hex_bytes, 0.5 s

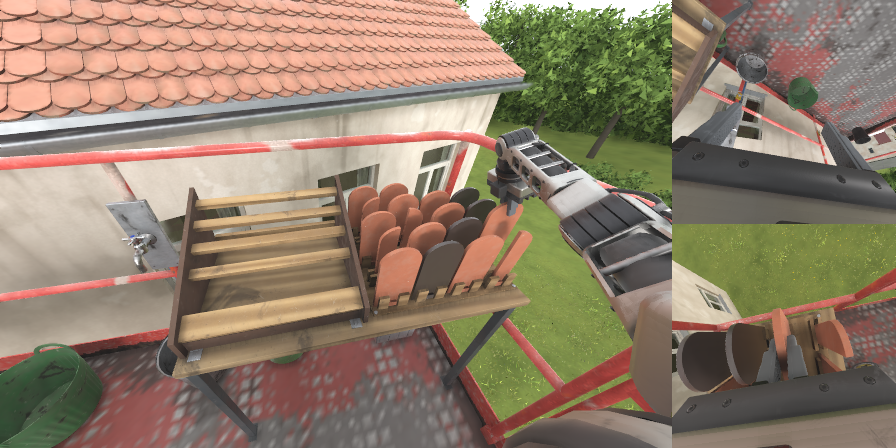R 496 358 538, 40 91 8, 21 0 -98, 10. L -512 190 69, -33 93 18, -74 -14 -66, 110. Base. Head -21 37. Camera 591, 0 61 80, 100 0 0

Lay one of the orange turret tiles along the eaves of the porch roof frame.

96E7FC2A499B89E8EDFFF7FE8067FF800800800000800800800800800
